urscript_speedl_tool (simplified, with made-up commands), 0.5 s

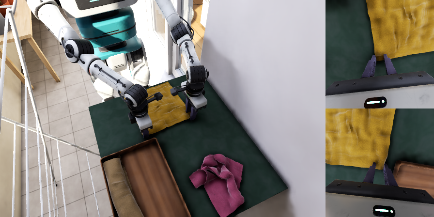R -105 771 417, 0 100 0, 41 1 -91, 28. L 104 770 505, 0 100 0, -43 0 90, 29. Base. Camera 784, -3 82 57, 100 3 0

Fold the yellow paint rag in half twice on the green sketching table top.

right: speedl(in_tool([0.001, -0.015, -0.001, 0.00, 0.00, -0.01]), a=5)
right: rq_move(218)
left: speedl(in_tool([-0.001, 0.016, -0.001, 0.00, 0.00, 0.00]), a=5)
left: rq_move(218)
set_base([0.000, 0.000, 0.000])
